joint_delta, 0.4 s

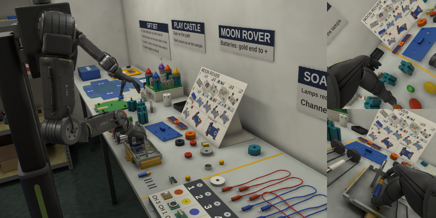R joints -14 13 -41 99 -19 -42 59, 323 -6 837, 1 31 -95, 100 0 1, 32, tips 12 9 105, 13 69 105, 5 38 53, -8 35 47, -18 35 42. L joints 77 79 -126 111 13 -24 77, 410 358 962, 0 0 -100, -98 18 0, 81, tips 13 10 103, 18 -89 104, 3 -90 105, -11 -90 102, -24 -88 86. Torso joints 920. Base. Camera 10 -1221 1451, 33 88 -35, 92 -38 -9

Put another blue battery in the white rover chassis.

R501500500497502500500507t500496500i499506500m500500500r500499500l500499501 L501500500500501500499500 B500500500
